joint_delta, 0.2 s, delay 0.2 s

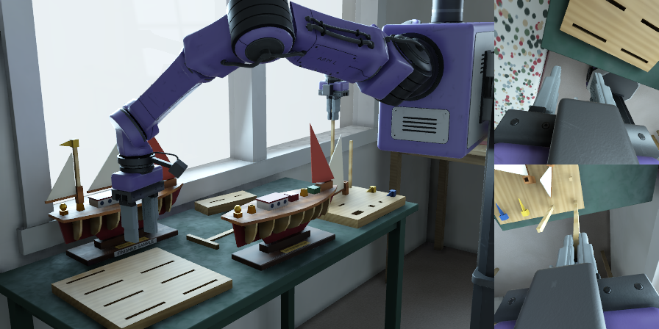R joints 105 51 43 40 -29 -91 -73, 571 -590 275, 1 0 -100, 99 -16 1, 8. L joints 136 62 13 92 -49 -67 30, 477 480 212, 0 0 -100, 4 -100 0, 45. Torso joints 833. Base. Camera -268 1235 598, 53 -81 -24, -84 -55 -2

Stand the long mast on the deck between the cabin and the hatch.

R608525511604468425610492 L500501500500500500499500
